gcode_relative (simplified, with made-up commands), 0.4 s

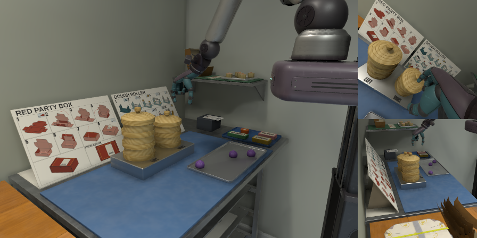R 504 -218 277, 0 0 -100, 96 -26 0, 40, tips 15 9 124, 15 84 125, 7 43 74, -10 41 65, -22 40 59. Base. Camera 145 738 471, 35 -90 -26, -93 -36 1

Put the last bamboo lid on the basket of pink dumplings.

M2
